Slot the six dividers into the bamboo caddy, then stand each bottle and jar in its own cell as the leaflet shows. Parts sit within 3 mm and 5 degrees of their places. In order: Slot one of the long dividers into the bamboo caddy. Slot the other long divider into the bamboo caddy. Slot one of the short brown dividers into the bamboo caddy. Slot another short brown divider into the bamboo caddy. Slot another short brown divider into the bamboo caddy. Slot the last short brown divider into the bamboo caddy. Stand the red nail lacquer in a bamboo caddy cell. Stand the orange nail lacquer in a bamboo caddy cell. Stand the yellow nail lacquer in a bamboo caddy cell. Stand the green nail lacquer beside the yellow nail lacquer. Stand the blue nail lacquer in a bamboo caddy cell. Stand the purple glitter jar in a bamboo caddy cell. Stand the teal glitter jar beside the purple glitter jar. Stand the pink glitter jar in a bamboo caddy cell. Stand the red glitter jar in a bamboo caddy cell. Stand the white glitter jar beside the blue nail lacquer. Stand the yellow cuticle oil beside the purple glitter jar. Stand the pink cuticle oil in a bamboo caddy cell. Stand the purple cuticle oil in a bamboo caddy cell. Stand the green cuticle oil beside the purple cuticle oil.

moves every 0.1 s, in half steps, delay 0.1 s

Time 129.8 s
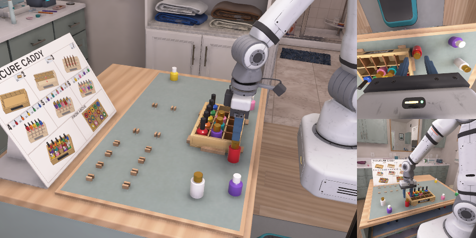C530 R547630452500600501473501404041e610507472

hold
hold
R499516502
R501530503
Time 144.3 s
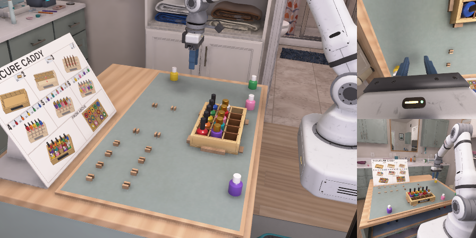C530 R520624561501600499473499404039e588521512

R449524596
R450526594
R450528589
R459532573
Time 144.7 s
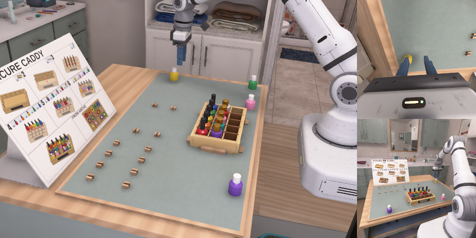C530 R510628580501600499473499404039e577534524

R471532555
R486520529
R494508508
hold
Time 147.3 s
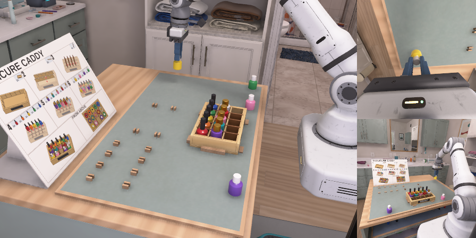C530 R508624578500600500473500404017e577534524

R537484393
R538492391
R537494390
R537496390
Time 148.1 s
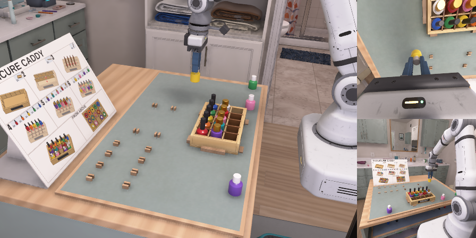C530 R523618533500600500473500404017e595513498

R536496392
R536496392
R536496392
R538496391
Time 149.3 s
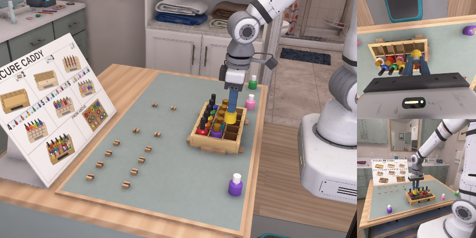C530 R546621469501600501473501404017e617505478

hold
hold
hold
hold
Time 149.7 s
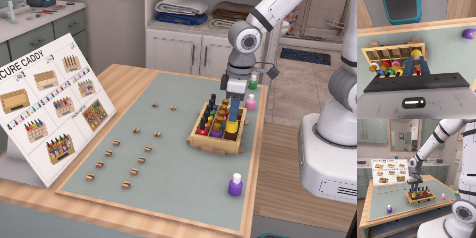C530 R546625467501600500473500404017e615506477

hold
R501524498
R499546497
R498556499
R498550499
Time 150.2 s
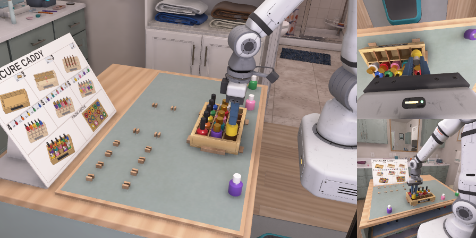C530 R546630467501600500473500404017e611506476

R502540501
R500528500
R500518500
R500512500500500500512
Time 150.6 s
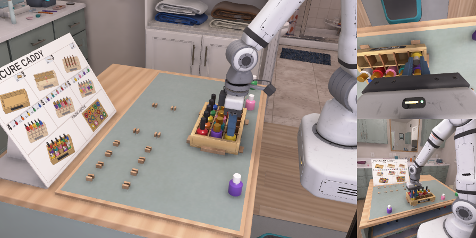C530 R546638467501600500473500404017e604508475

hold
hold
hold
hold
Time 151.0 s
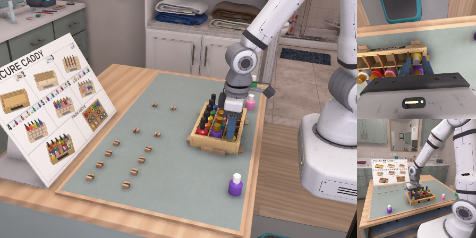C530 R546639467501600500473500404029e603508475

hold
hold
R502472501
R503440507
R506422530
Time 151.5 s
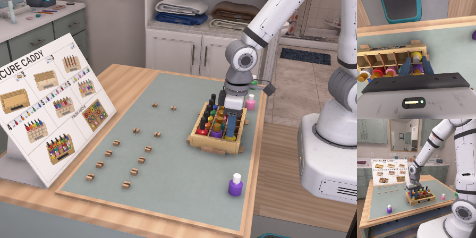C530 R546635467501600500473500404029e605508475

R510426557500500500510
R515448582
R523472599
R528496607
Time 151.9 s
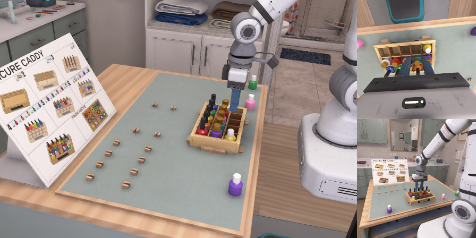C530 R549621479500600499473500404035e619505479

R533508610
R539518607
R543522605
R548524601
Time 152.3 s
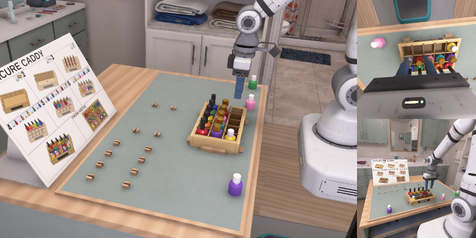C530 R556623501500600499473499404039e623504482

R552526599
R559530596
R559532592
R551534575
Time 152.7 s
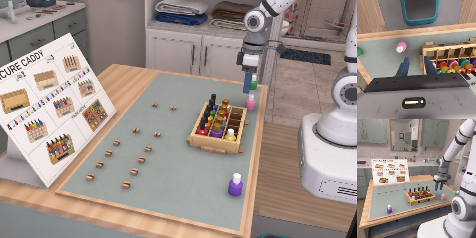C530 R567627521500600499473499404039e623504486

R538534554
R522524529
hold
R502504501
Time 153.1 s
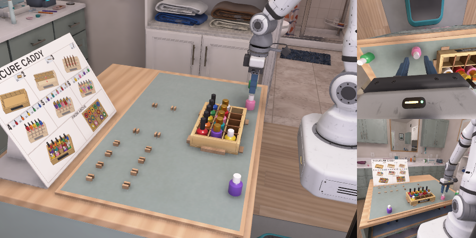C530 R574632531500600499473499404039e620505490

hold
R499506502
R500518500
R498530499
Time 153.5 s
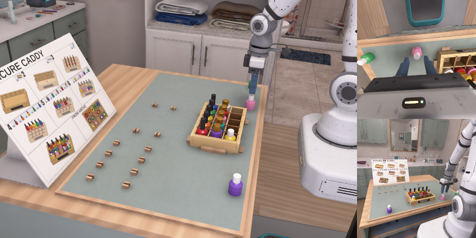C530 R574633531500600499473500404039e620505491

R498536499
R500532500500500500488
R503526499
R500518500
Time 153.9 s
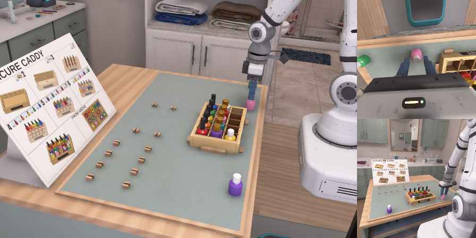C530 R574639531501600499473499404033e616506495

R500510500
hold
hold
R500502500500500500473
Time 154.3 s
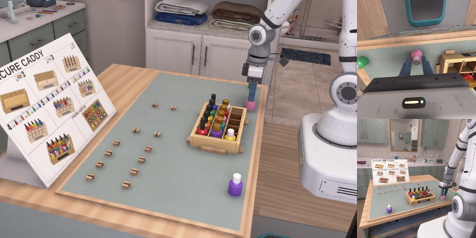C530 R574641530501600499473499404027e614507496

hold
hold
hold
hold
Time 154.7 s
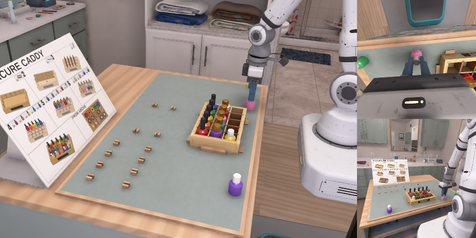C530 R574641530501600499473499404017e614507496

hold
R498470496
R494438491
R482420469
R469424446
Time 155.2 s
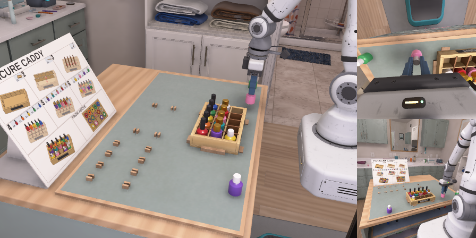C530 R573632529501600500473500404017e619505491

R454440424
R450458409
R447476403
R447488398
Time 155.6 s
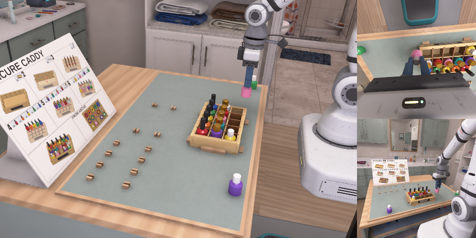C530 R563620513501600500473501404017e628504482

R452498394
R457502390
R462510391
R466520396
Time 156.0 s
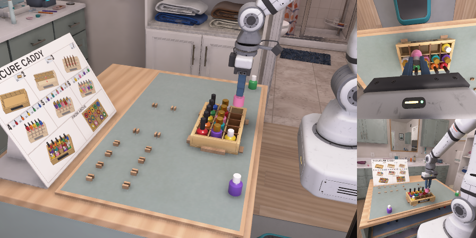C530 R554619492501600501473501404017e626504481

R474532420
R482538447
R492528476
R498514492
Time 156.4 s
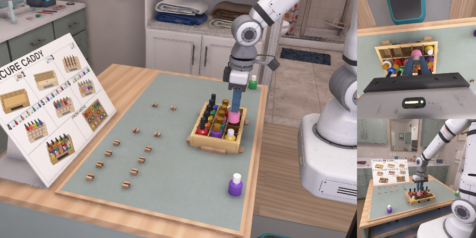C530 R549625477501600500473501404017e619505479

hold
hold
R500524500
R500546500
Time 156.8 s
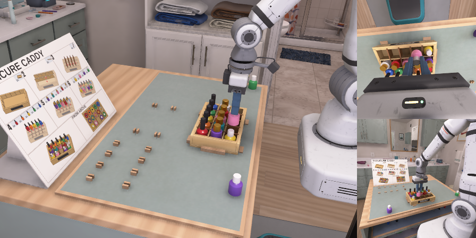C530 R549626477501600500473500404017e617505479

R502556501
R502550501
R502540501
R500530500
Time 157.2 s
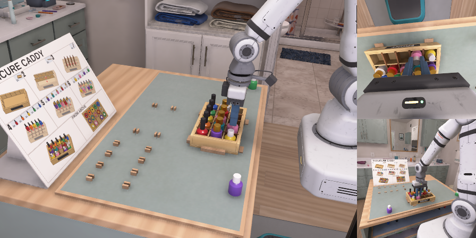C530 R549636477501600500473500404017e610507479

R500518500
R501510498500500500512
R501506498
hold
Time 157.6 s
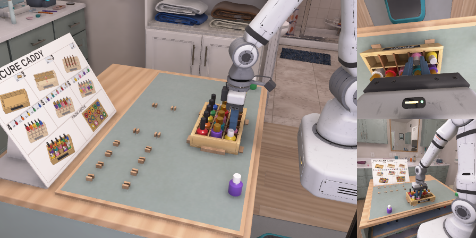C530 R549639477501600500473500404019e606508479

hold
hold
hold
R500470500
R499440494
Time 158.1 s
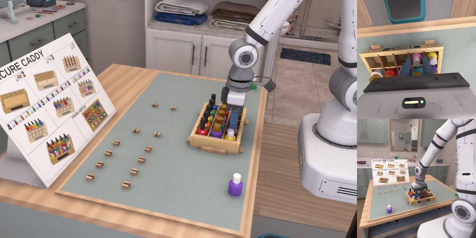C530 R549639477501600500473500404029e605508479

R497420472
R494424443500500500510
R491448415
R492478396
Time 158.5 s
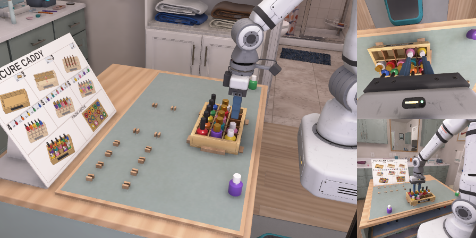C530 R548623469500600500473500404033e617505478

R488502387
R487516386
R488524387
R490528388
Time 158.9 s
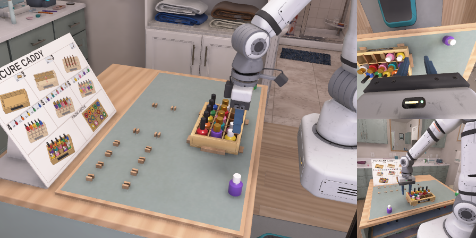C530 R546623447501600501473501404039e614506473

R490532388
R490536392
R492540411
R495538435
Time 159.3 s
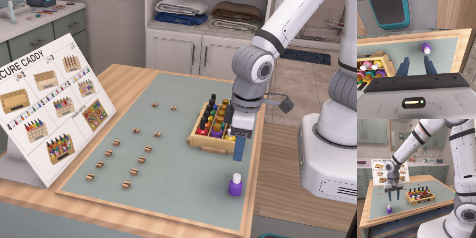C530 R544629424501600501473501404039e605509462

R497526465
hold
hold
hold
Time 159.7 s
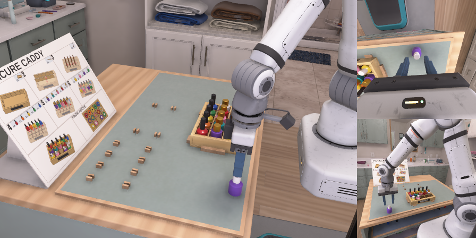C530 R543633418501600501473501404039e600512457

R498518499
R498532499
R498538499
R498532499500500500488
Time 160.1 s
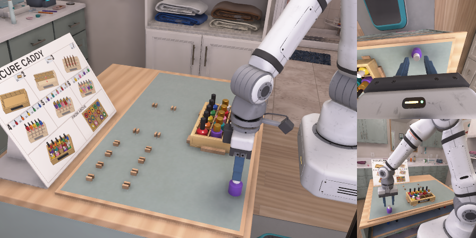C530 R543637418501600501473501404039e598513455

R500524500
R502518501
hold
hold
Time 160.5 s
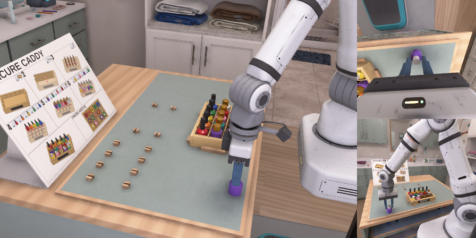C530 R543641418501600501473501404027e595515453

R500502500
R500502500500500500472
hold
hold
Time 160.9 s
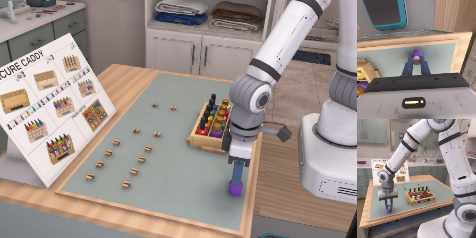C530 R543641418501600501473501404018e595515453

hold
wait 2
R501474503
R501444510
R504424534
